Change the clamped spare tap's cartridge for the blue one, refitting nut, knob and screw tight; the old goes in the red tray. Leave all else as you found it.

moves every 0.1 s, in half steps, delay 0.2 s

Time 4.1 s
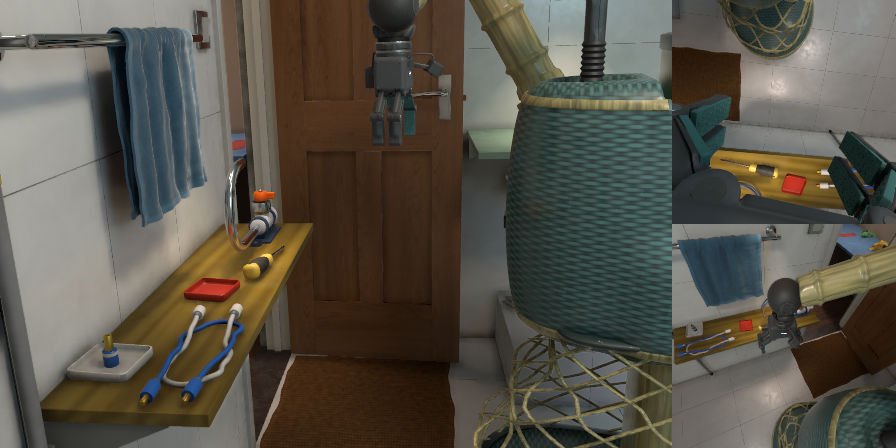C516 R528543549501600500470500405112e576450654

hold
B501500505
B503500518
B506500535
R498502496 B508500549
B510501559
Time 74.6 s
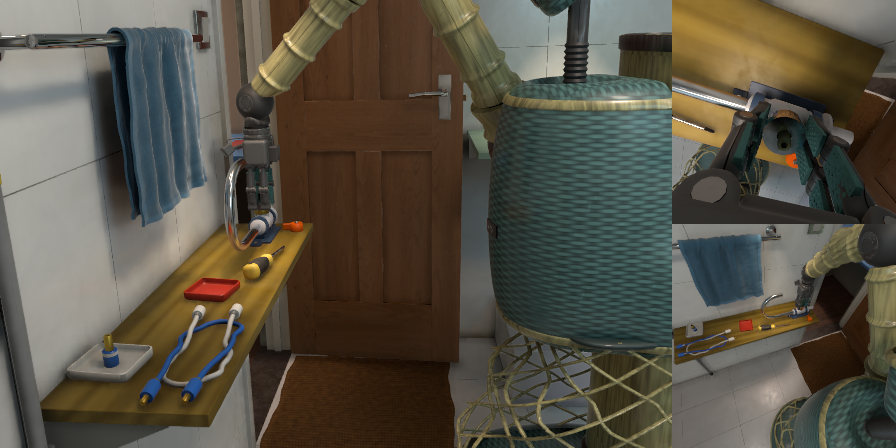C516 R454590632500600500509500600042e540453600

R500500500500434500500
R500502500502408499500
R500502500502392499500
R500502500502388499500e507488604
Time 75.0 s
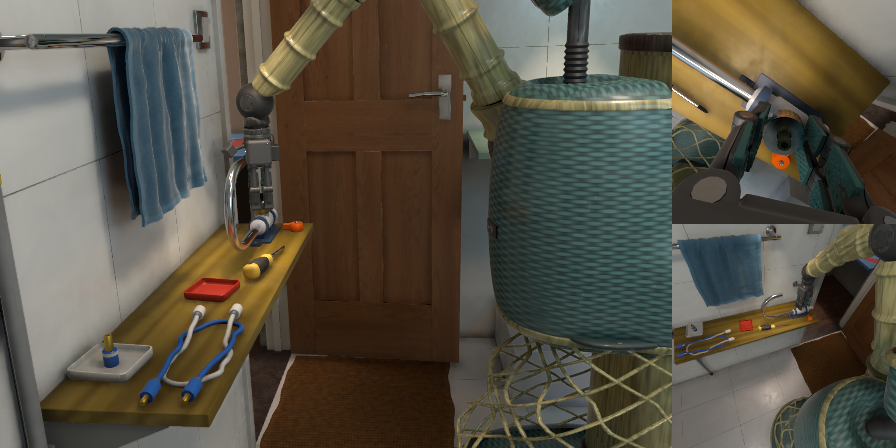C516 R454589632500600500462500592042e542451611

R500502500500388500500
R500502500500388500500
R500502500500388500500e505508605
R499502498500388500500
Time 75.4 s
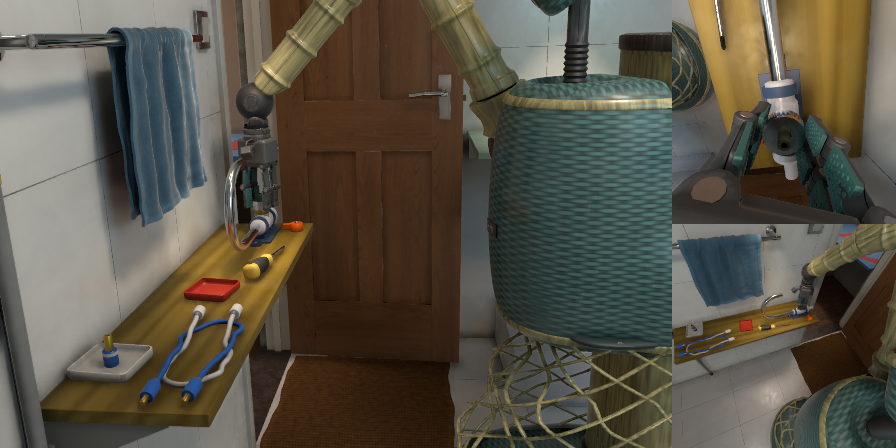C516 R454589632500600500405500532042e543449633

R499502498500388500500e501520606
R499502498500388500500
R501502498500388500500e497532605
R501502498500390500500
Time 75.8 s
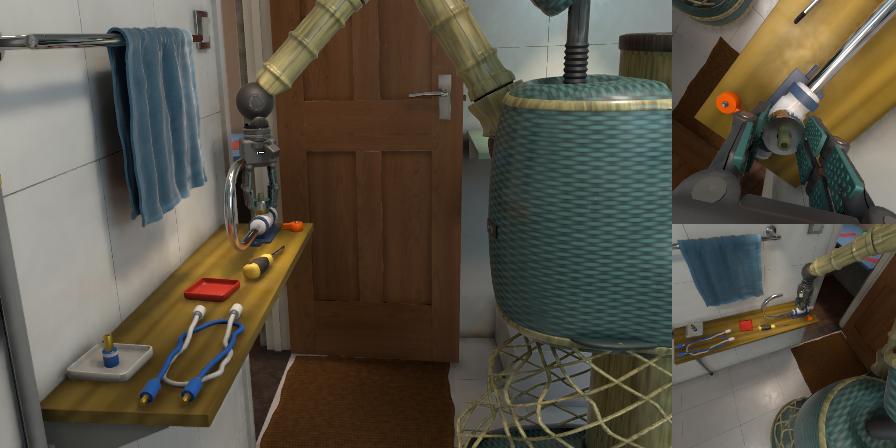C516 R454589632500600500414500449042e544453656

R501504498501390498500e493544598
R501504498502388499500
R501502498502388499500
R501502498502388499500e490552580
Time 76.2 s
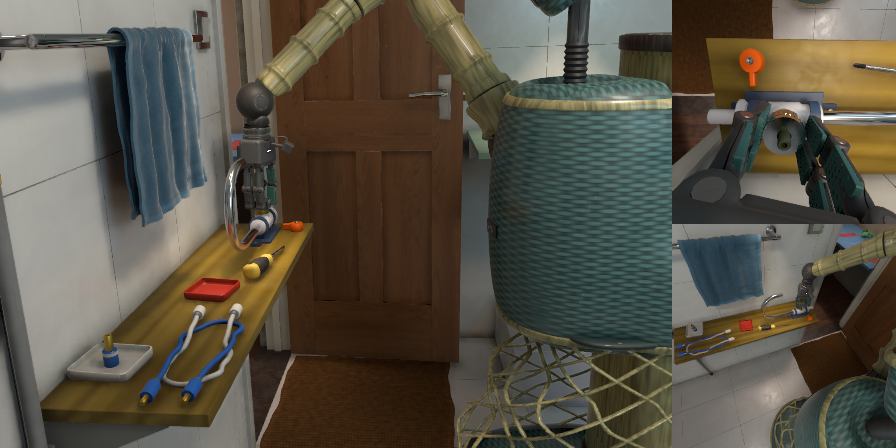C516 R454589632500600500482500402042e543462678

R501500498502404499500
R502498499502428499500
R501496498500456500500
R501496498500482500500e498514515
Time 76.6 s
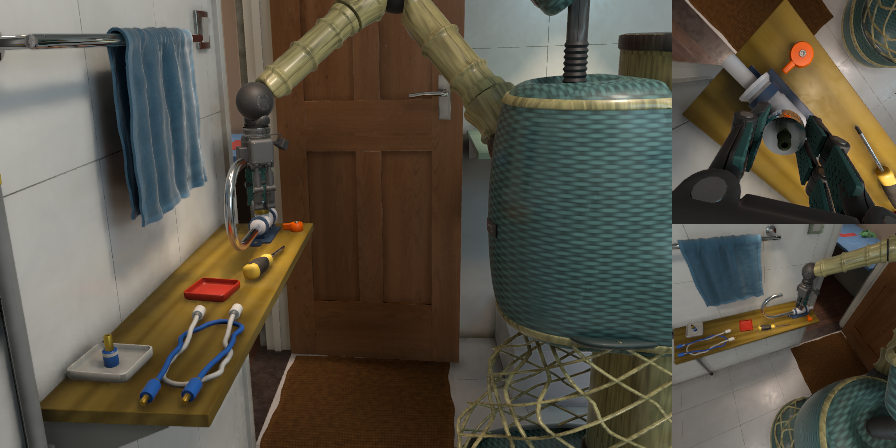C516 R454588633500600500551500414042e542471692

hold
R500500500
hold
R500496500
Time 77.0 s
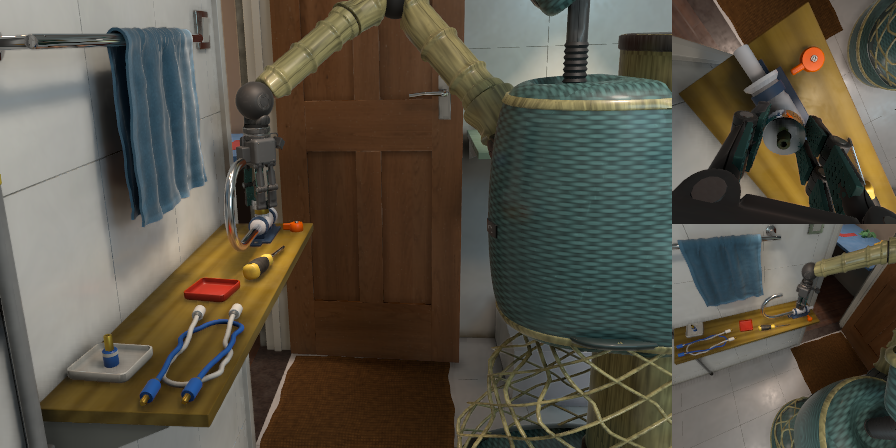C516 R454588633500600500558500418042e542473694

R500494500
R501484498
R501474498
R500466500
R500462500
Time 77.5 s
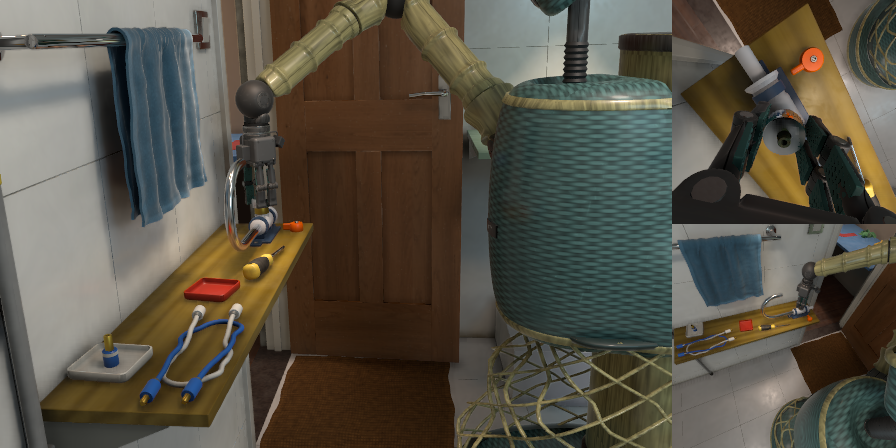C516 R454587632500600500558500418042e542473694

R499468498
R499476498
R499488498
R500496500
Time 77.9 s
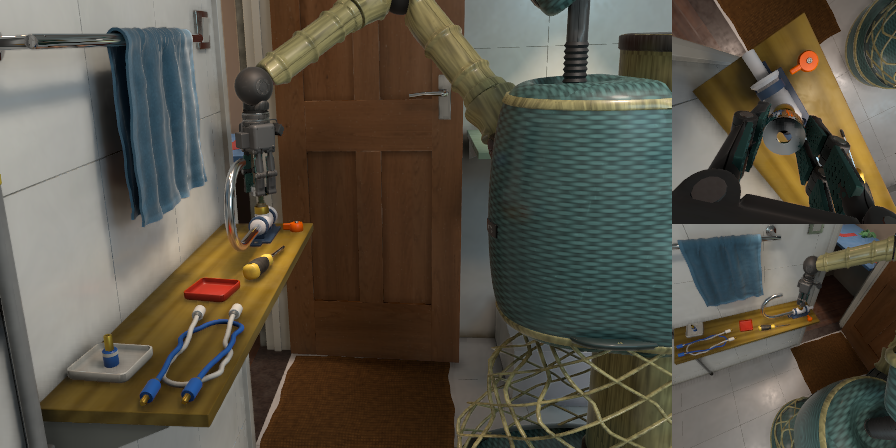C516 R454579632500600500557500418042e546470694

hold
R502498499
hold
hold
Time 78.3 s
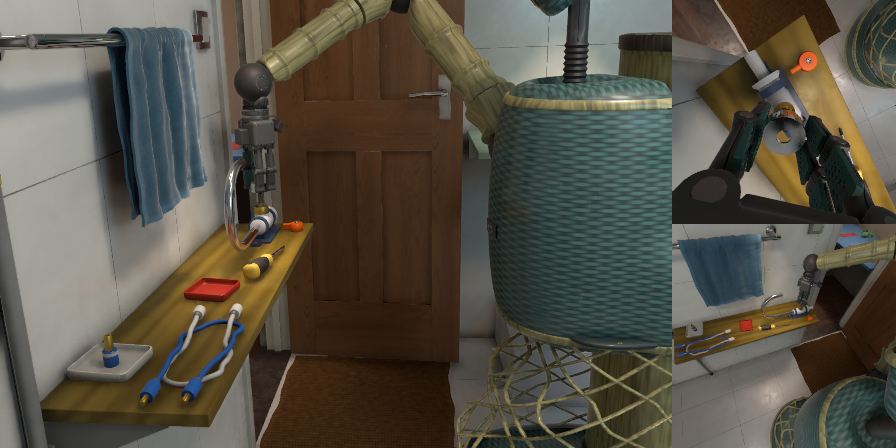C516 R454578633500600500558500418042e546470694

R507496496500486500500e501508512
R515492494500468500500e505514524
R526490490500444500500e510522535
R537490485500422500500e511530545
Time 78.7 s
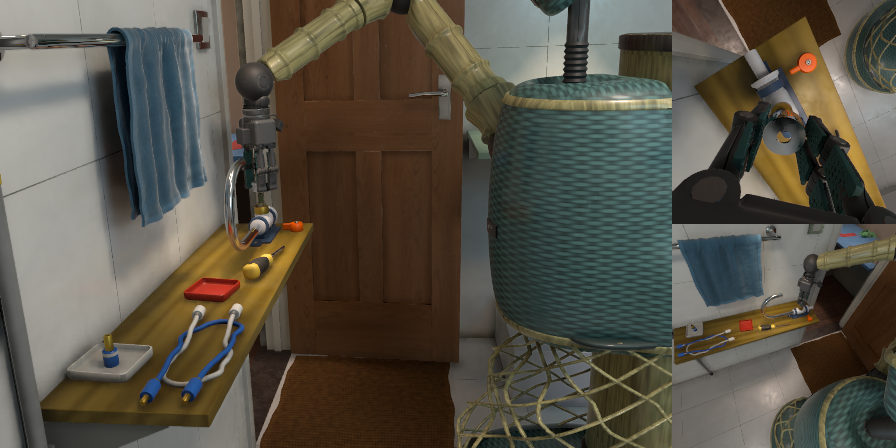C516 R456577632500600500567500426042e547471696

R541496482502408499500e508538548
R539504483500402500500e501544546
R532516482499398498500e494548543
R529522483499398498500e486548537
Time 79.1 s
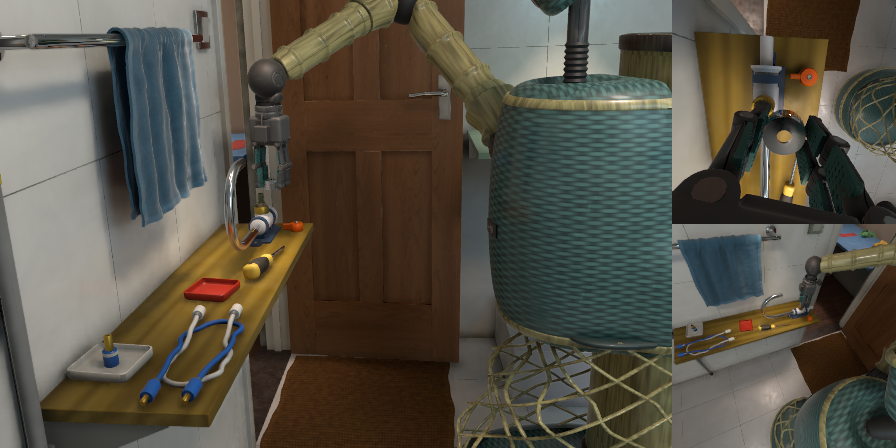C516 R463576629499600501597501474042e549477704

R527534484500398500500e482548532
R523546485500398500500e477548528
R516556485500398500500e471552521
R511564487500398500500e468552518
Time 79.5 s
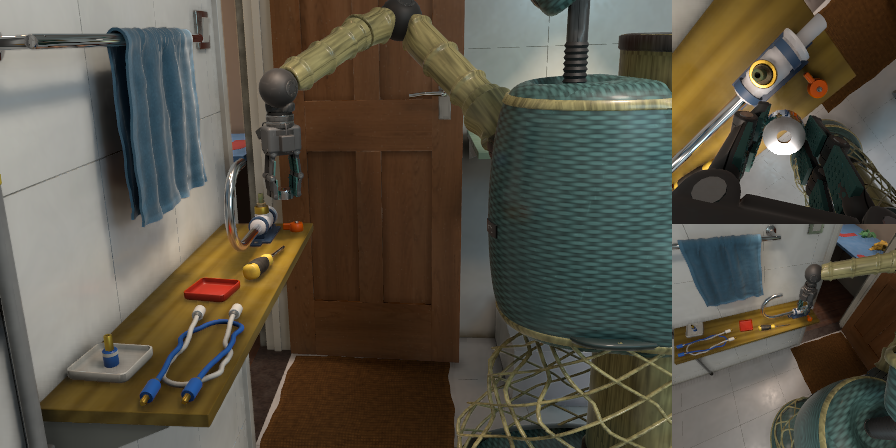C516 R470584625500600500581500558042e545490713

R509570487500408500500e466550512
R505570490500422500500e466544506
R502560493500446500500e474534503
R501544496500470500500
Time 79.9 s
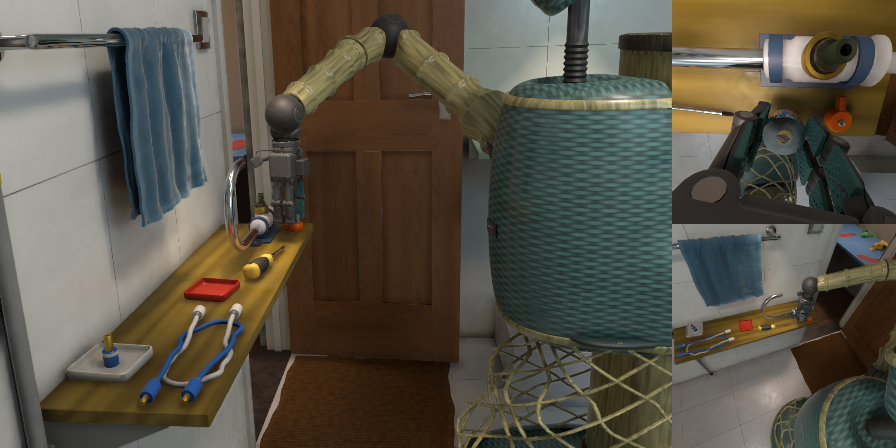C516 R472599623500600501524499597042e537500716

R501526498500486500500
R499512498
hold
hold
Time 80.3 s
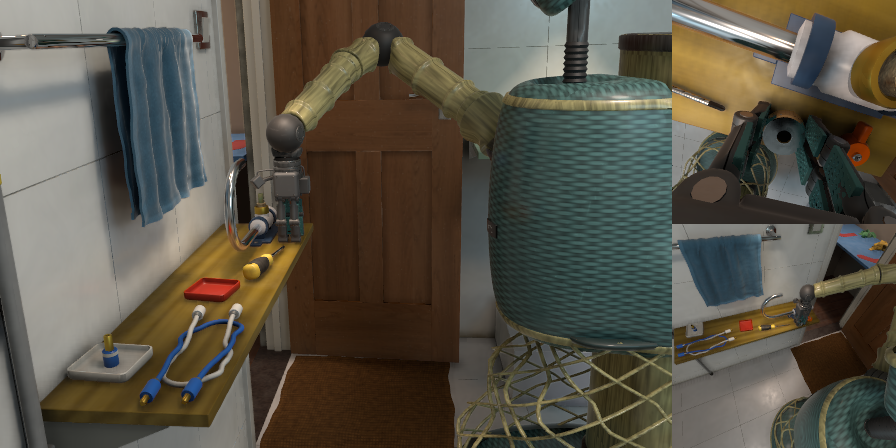C516 R472606622501600500510499599042e534503715

R500504500
hold
R500506500
hold
hold
R500502500
R499500498499500502514
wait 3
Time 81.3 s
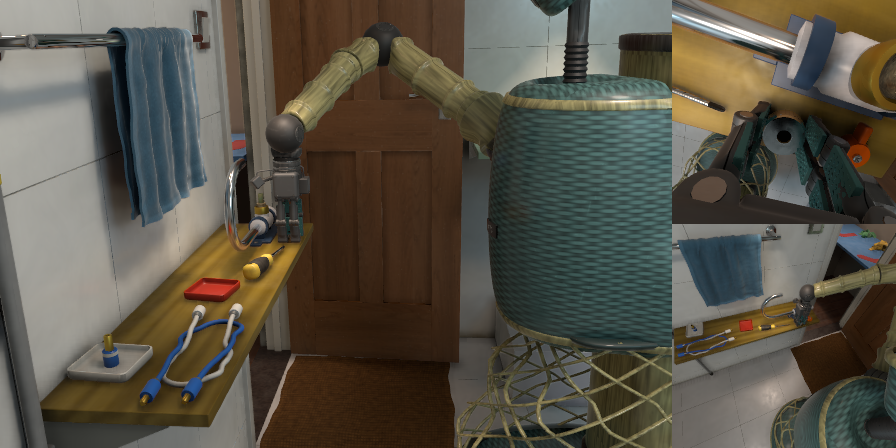C516 R472606622500600500510500599047e534503716

R500496500
R500490500
R500480500500504500500
R496460501501512496500
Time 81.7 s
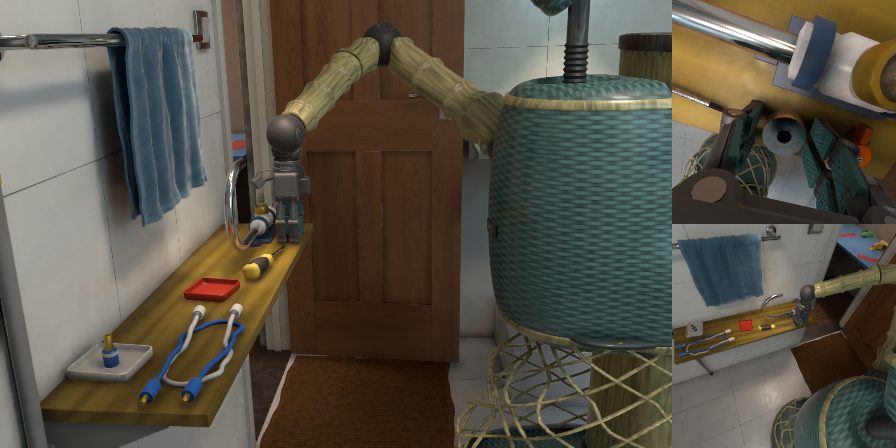C516 R472605622500600500510500599056e535503716

R493440504498524494500e515484500
R483424507497544490500e519480501
R476416511494564485476e518478497
R468418513489580482500
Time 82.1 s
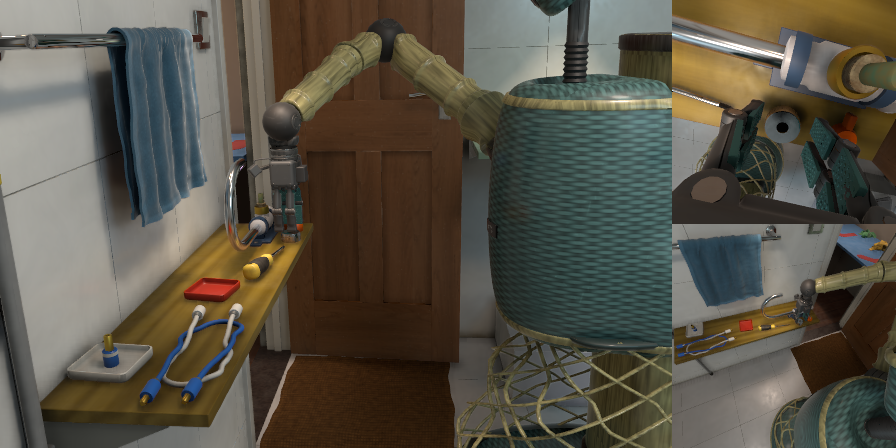C516 R471597623502600499520500598056e537500716

R465428514486590481500
R463444517483596484500
R461464516480596487500e529502521
R465484514479592492500e531510527
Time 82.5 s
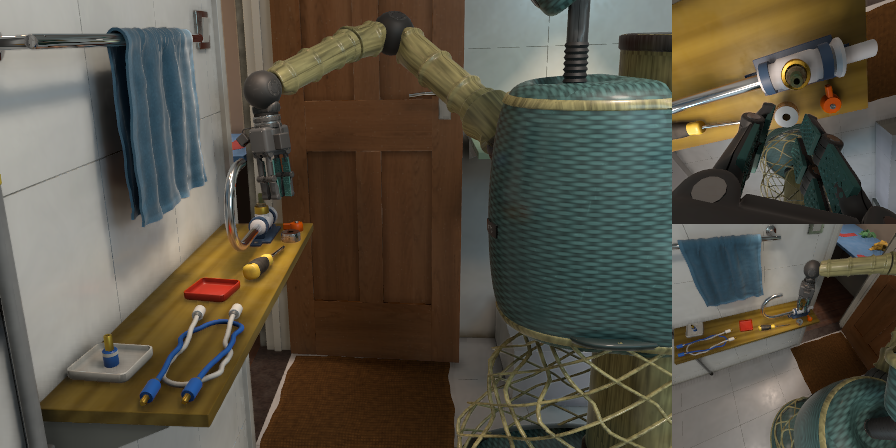C516 R464579626511599487571501570032e542496716

R467500514480584495500e533510526
R476508509485562498500
R485508504491538498500
R492506502496518499500
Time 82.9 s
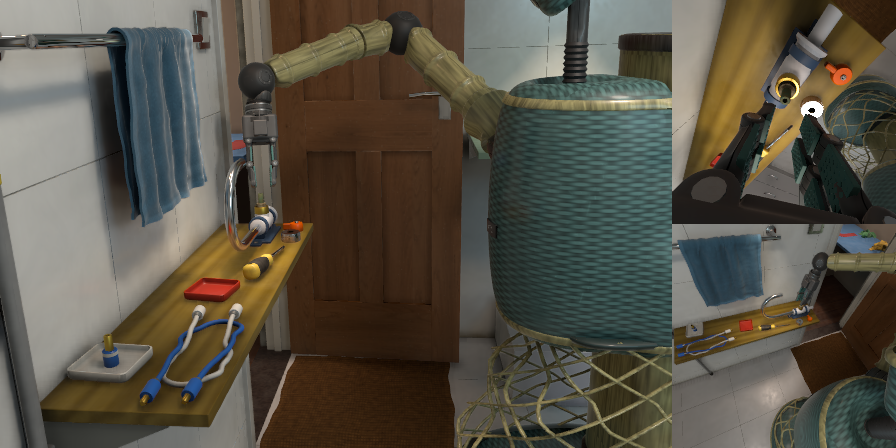C516 R455575630500594465600500502032e550497722

hold
hold
hold
R501506498500500500492
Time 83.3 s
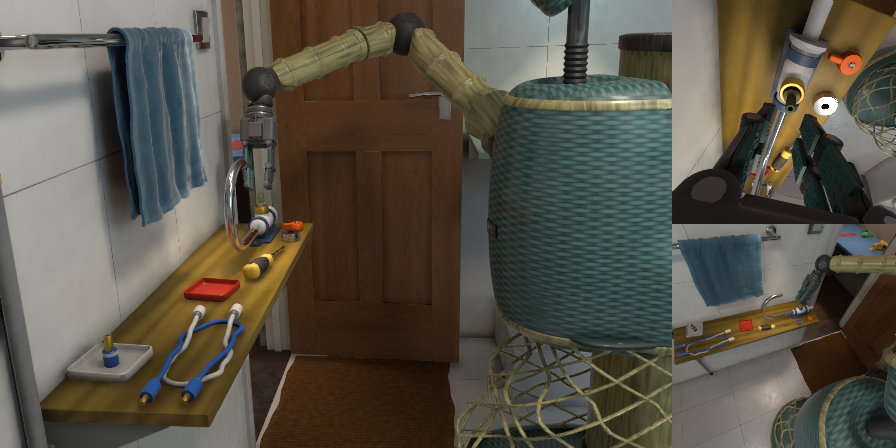C516 R454576630497593463599500490032e551497723

R501514498
R502522499
R502526499501500502500
R502522499
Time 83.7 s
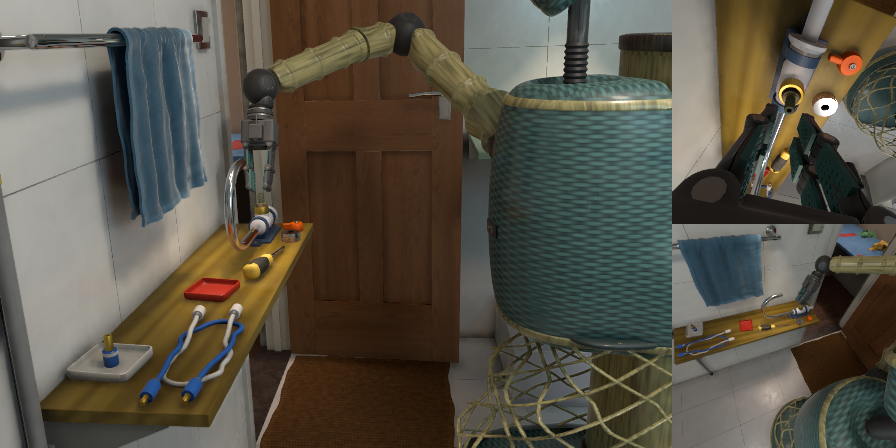C516 R454578630497593463599500490024e550498723

R501514498
R499506498
hold
R502498499500500500476
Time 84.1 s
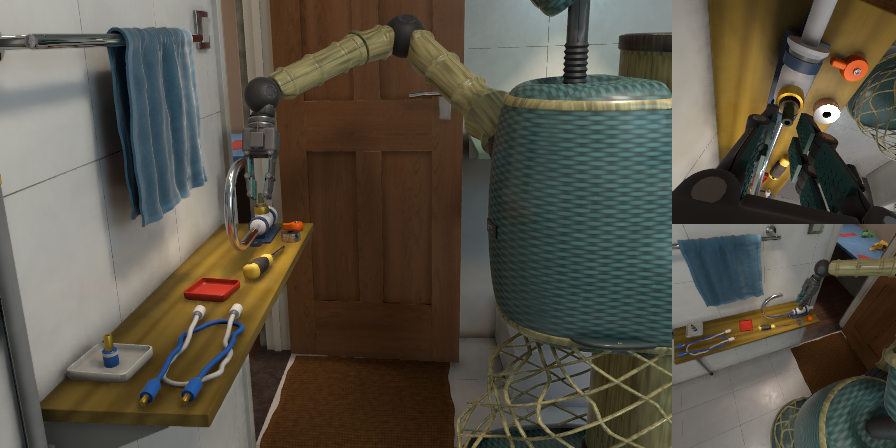C516 R454583630496593463599500490024e549498723

hold
hold
hold
hold
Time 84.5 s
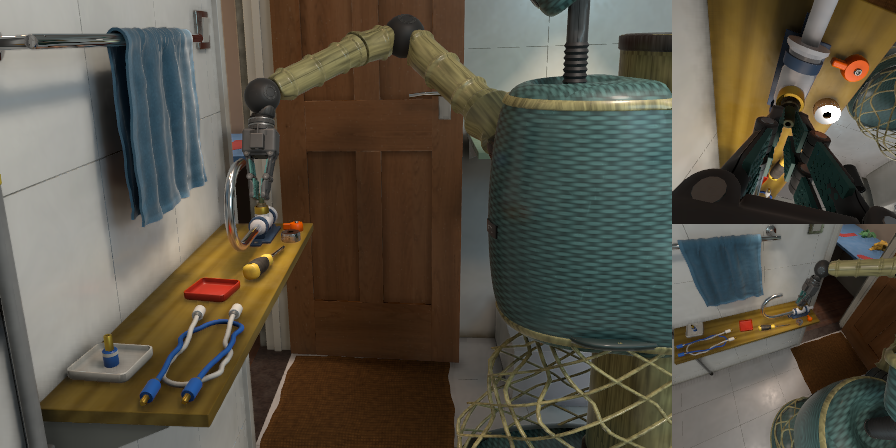C516 R454583630496593463599500490012e549498723

R502496499
R500492500
R500484500
R501474498
R501464498
R502454499
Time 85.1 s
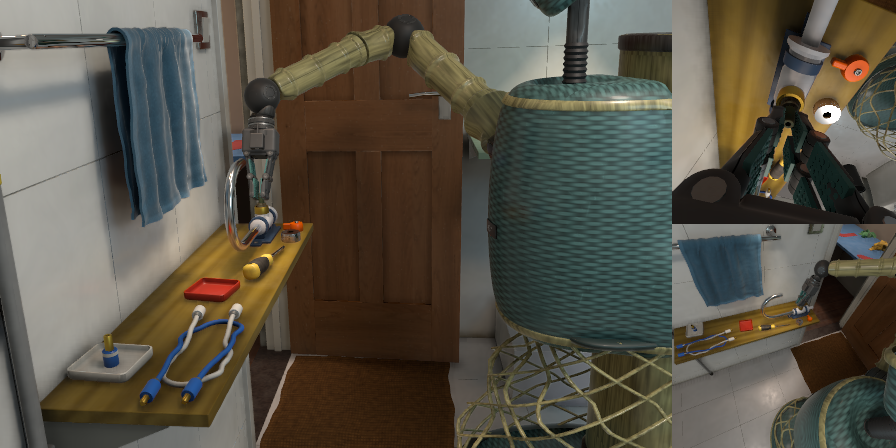C516 R454583630496593463599500490011e550498723

R502446499
R502448499e510488499
R503436503e506494498
R504466505e504498499
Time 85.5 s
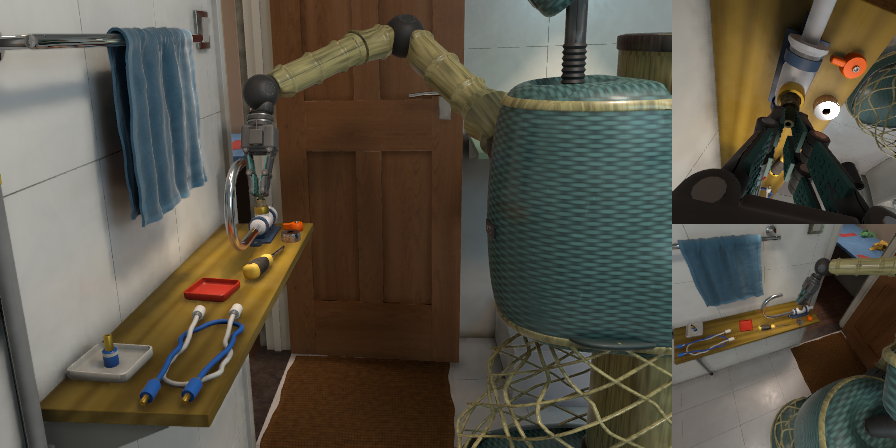C516 R454578630496592462599500490011e551497723

R500520500e495502497
hold
hold
hold
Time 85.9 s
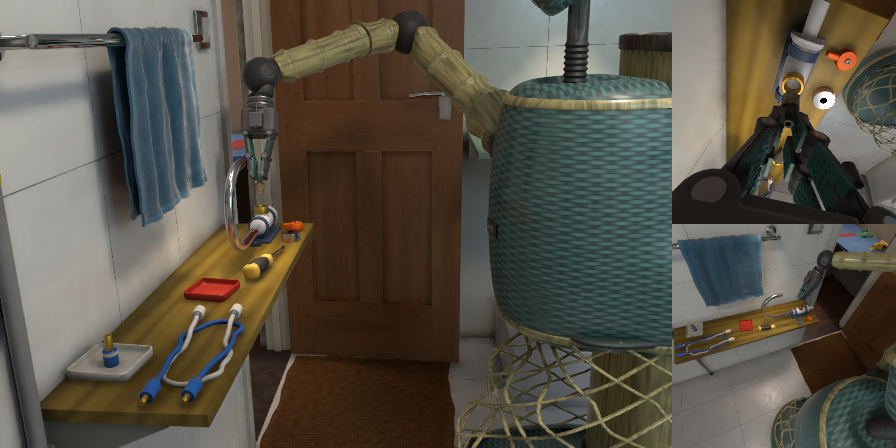C516 R454572630496593463599501490011e552496723

R502498499
hold
R504496493
R511488482
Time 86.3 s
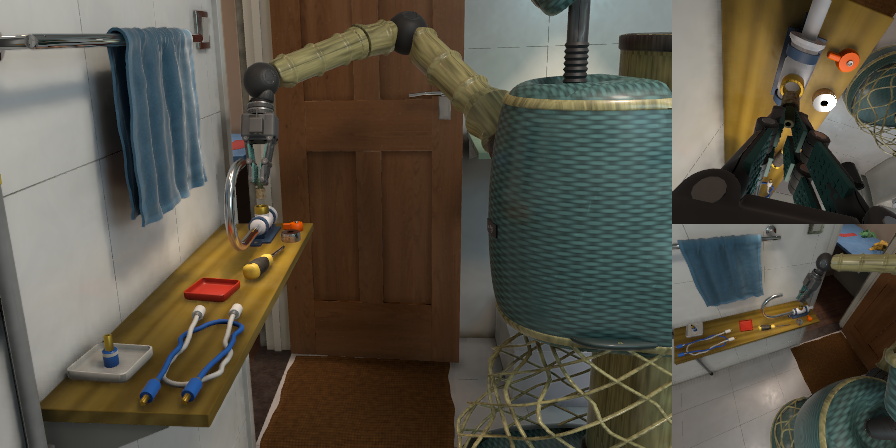C516 R454574630496593463599500490011e552496723

R520478463
R533468441
R538464422
R535464413e491460461
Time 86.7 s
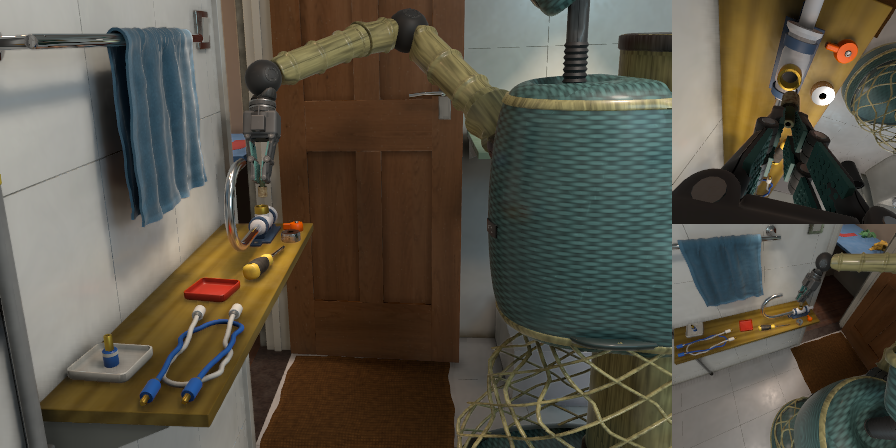C516 R458571624496593463599500490011e552492720

R531470406e481460456
R524478402e474458445
R516486397498508499500e472452433
R507494396498520501500e475446420
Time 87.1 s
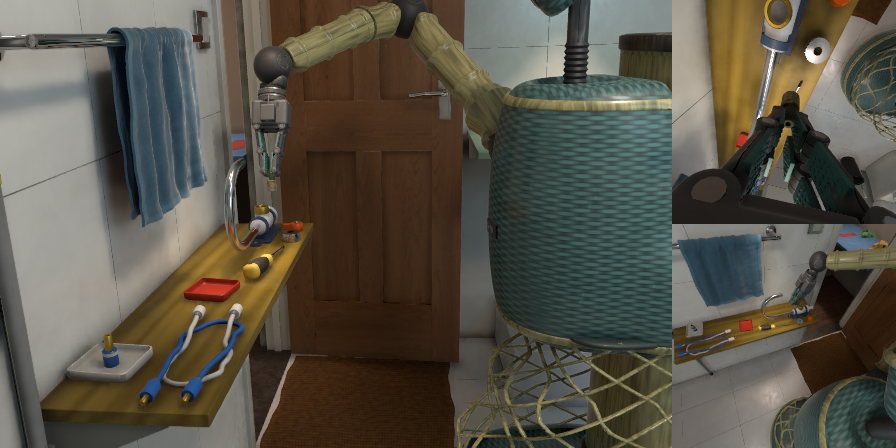C516 R465564605496593463599501490011e548482709

R498500401498534501500
R488510410498550501500e491424390
R482516416500560500500e487436391
R476520424500564500500e480454395
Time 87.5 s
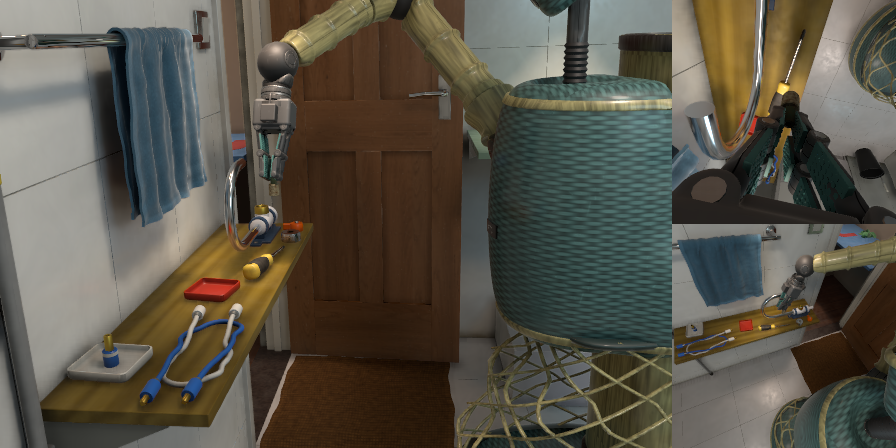C516 R467563585491593464597500475011e545472695

R471526429499566502500e477460392
R468528432499566502500e474468387
R463534431498566501500e466478381
R459540431498566501500e457492379
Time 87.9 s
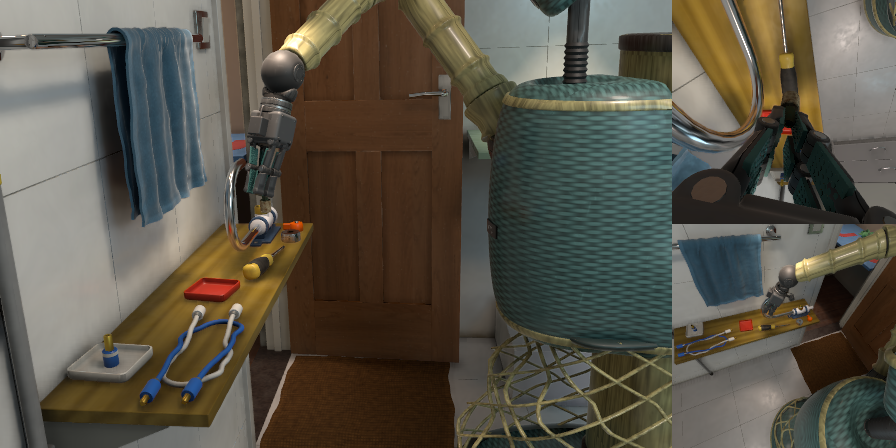C516 R461569566474593474571500429011e539458664

R451548433501566502500e447506376
R447552432501566502500e443520375
R444554437499564502500e453522368
R447550447499556502500e472518367
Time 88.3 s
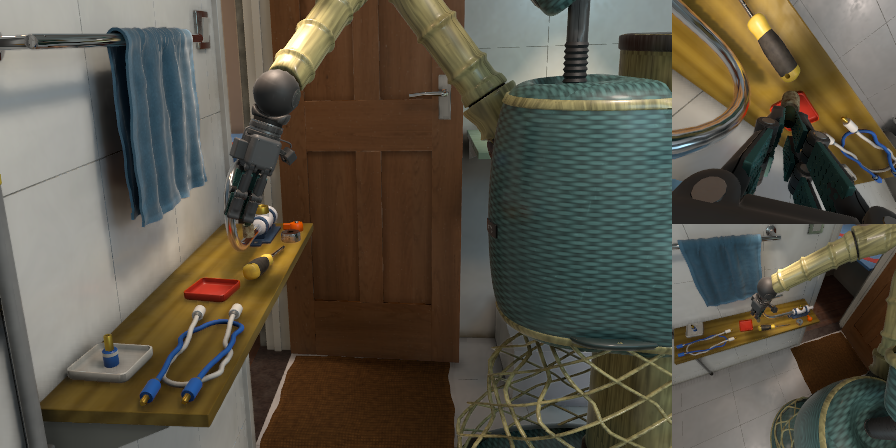C516 R452578551465593490528501404011e528460637

R460536464501538502500e491510390
R475522480501522502500e498506428
R487510491499510502500
R495502497
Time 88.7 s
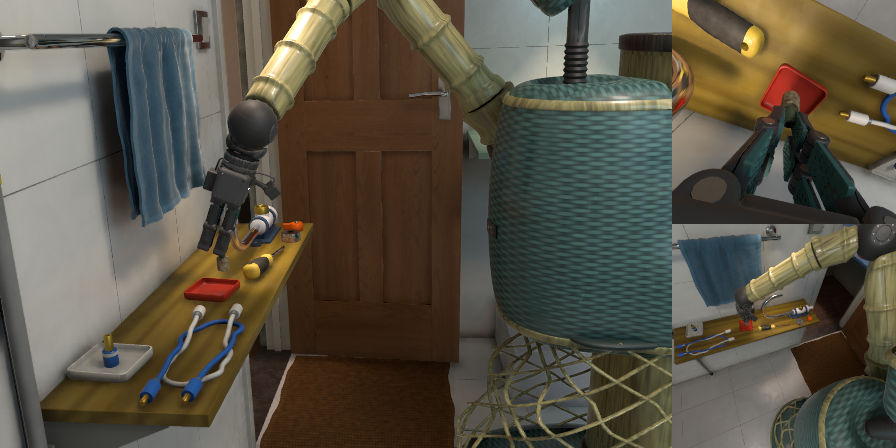C516 R443588541463593503494501400011e524462617

hold
R502498499
R501500502
hold
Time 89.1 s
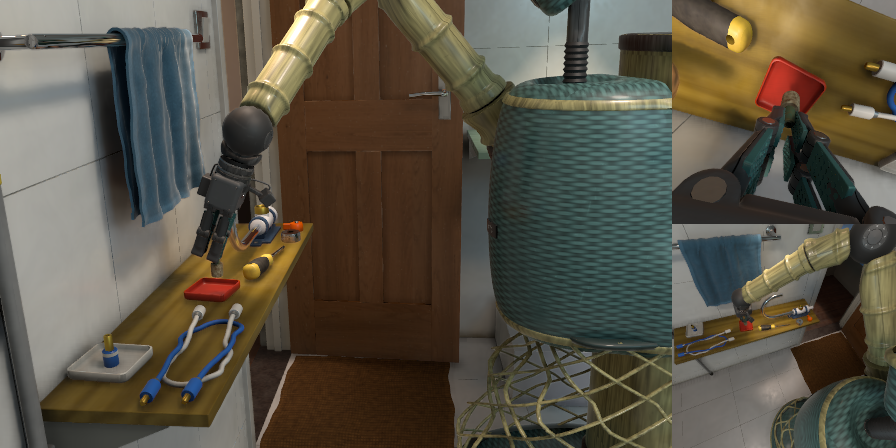C516 R441589539462593504490500401011e524463613

R499500502
R501500502
R501500502
hold
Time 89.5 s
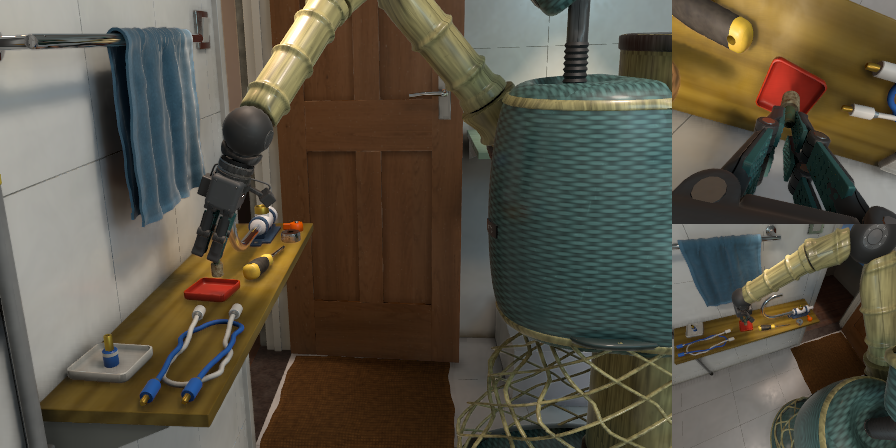C516 R441589540462593504490500401011e524463613

hold
hold
R500504500
R500512500
R500522500
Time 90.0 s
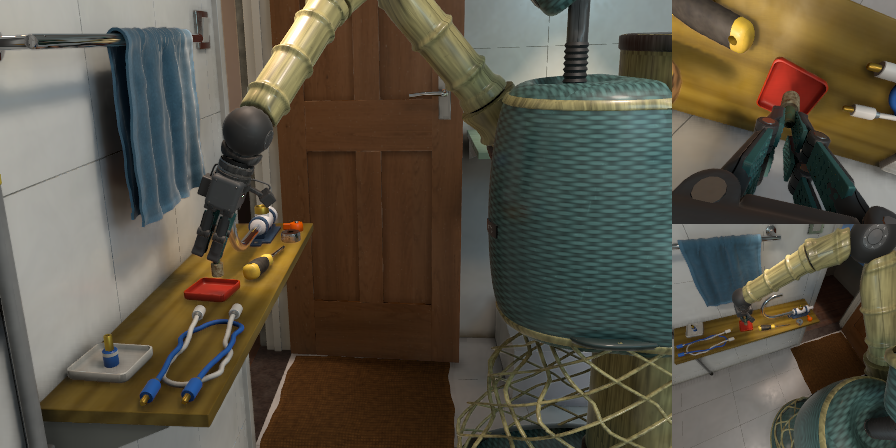C516 R441589540462593504490500401011e524463613

R500528500
R501526498
R501522498
R500514500
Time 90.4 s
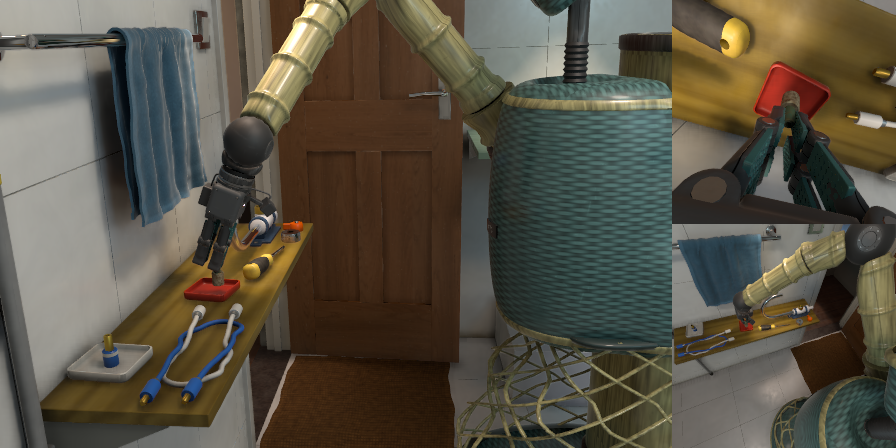C516 R441595540462593504490500401011e522464610

R500506500
hold
hold
R500500500
hold
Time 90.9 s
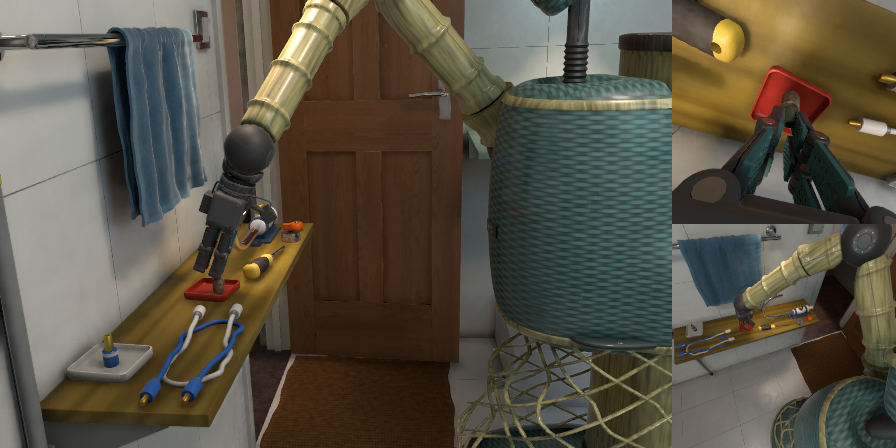C516 R441597540462593504490500401011e522465609

hold
hold
hold
R501498498
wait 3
R500502500
R500504500
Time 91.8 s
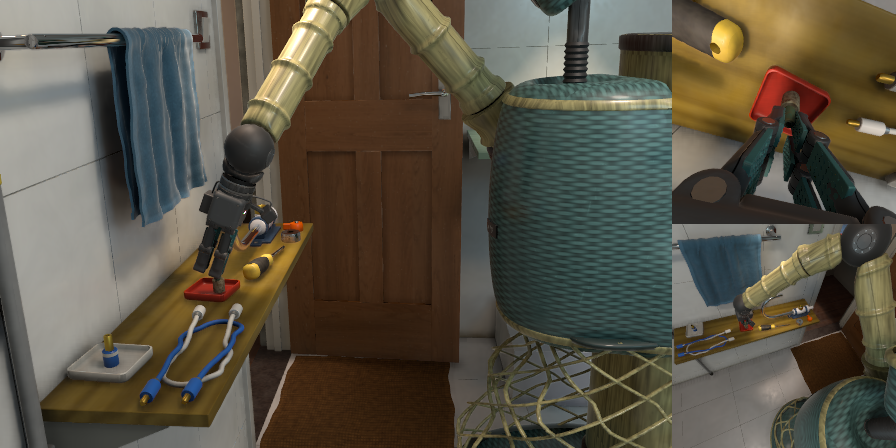C516 R441597540462593504490500401011e522465608

hold
hold
R500504500
R500506500
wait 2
R500502500e495504504
R500500500
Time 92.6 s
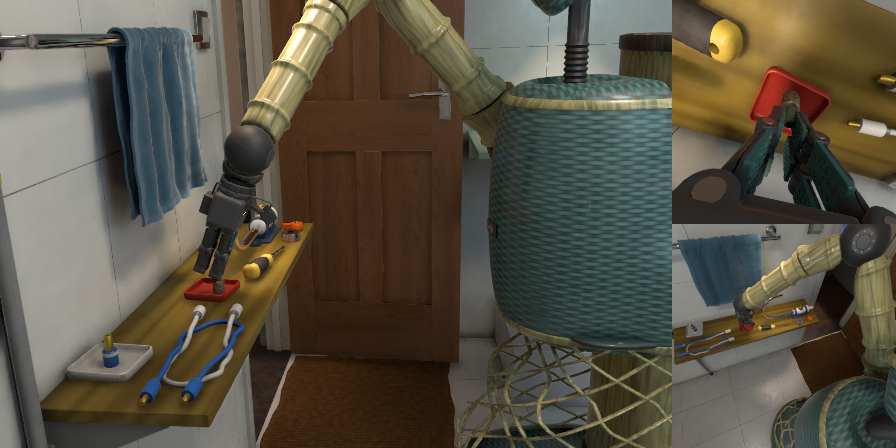C516 R441597540462593504490500401011e522465608

hold
R501500498500500500521
hold
hold
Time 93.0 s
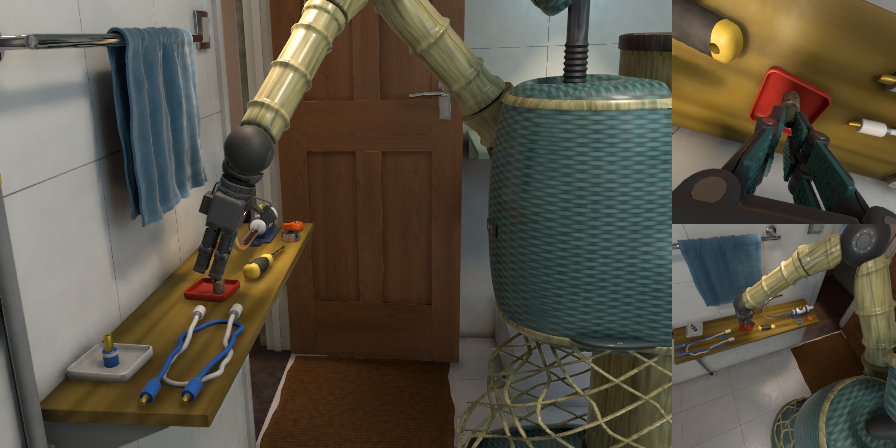C516 R441597540462593504490500401011e521465609

hold
R500498500
R500490500
R499480498
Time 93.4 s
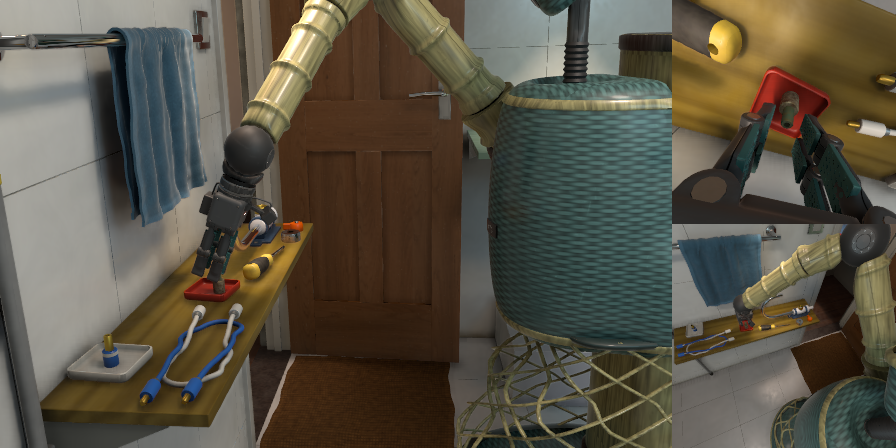C516 R441597540463593504490500401032e521465609

R498470486
R497468470
R492476444e495510474
R485486419e485524454
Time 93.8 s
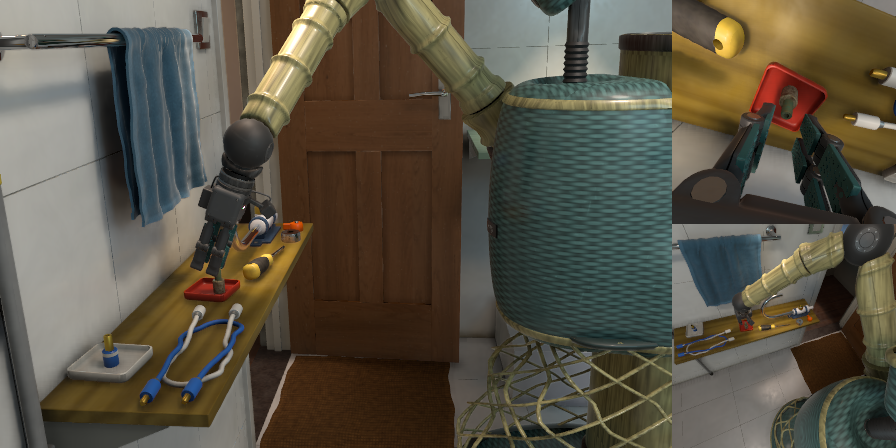C516 R441592537462593504490500401032e523464609

R479496404e478534440
R475500399e476538432
R471500400e476544430
R467500401e476548430
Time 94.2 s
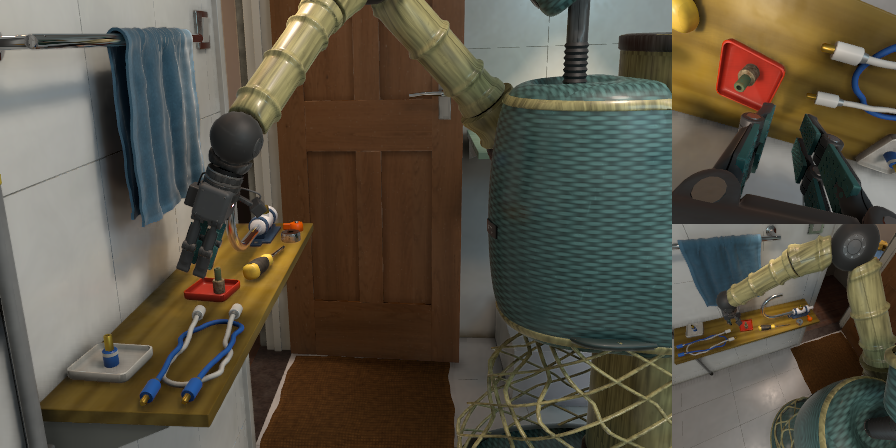C516 R438590519463593504490500401032e518471597

R463500402e476554430
R459498402e476560430
R454500405e477568429
R452500406e468580439
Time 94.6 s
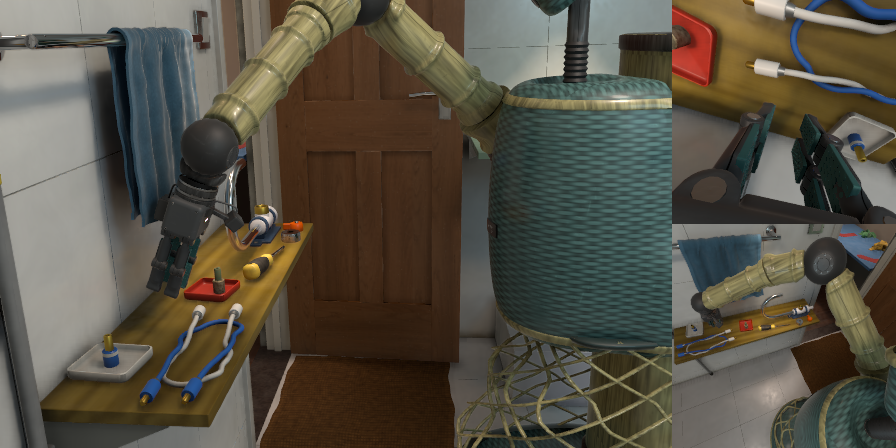C516 R430590497464593504490501401032e513483582

R451500410e458592450
R452500422e457598458
R463502444e466582470
R474500466e476558482
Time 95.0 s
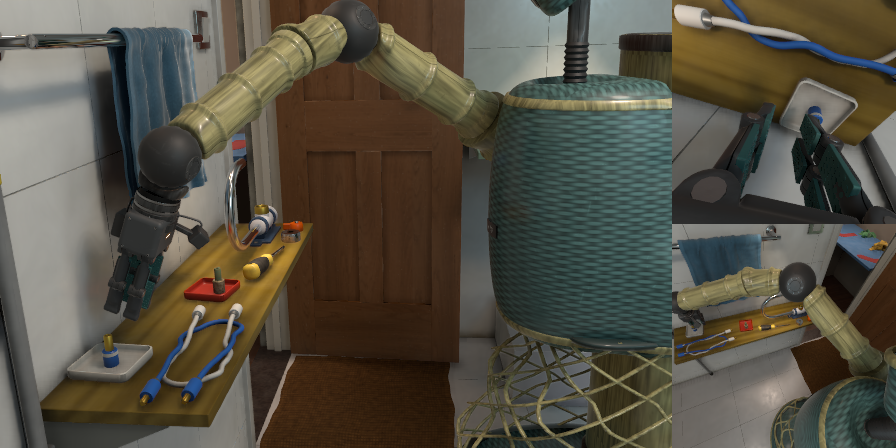C516 R420590477464593504490501401032e504503569

R487498485e487528491
R497500497501500502500e496508499
hold
hold
